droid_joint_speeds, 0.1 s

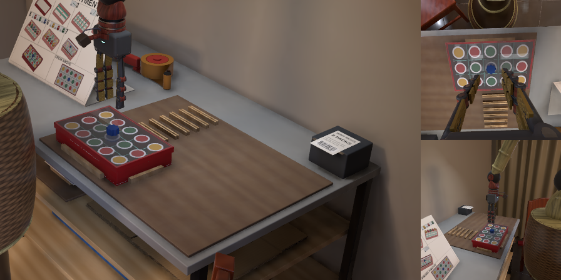R joints 14 -6 54 105 1 27 -7, 416 -96 171, 0 0 -100, 13 99 0, 50. Torso joints 327. Base. Camera -626 -1236 913, 69 54 -49, 64 -76 7

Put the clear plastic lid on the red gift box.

[-0.01, -0.02, -0.01, 0.01, 0.00, 0.02, 0.01, 0.62, 0.000, 0.000, 0.000, 0.00]
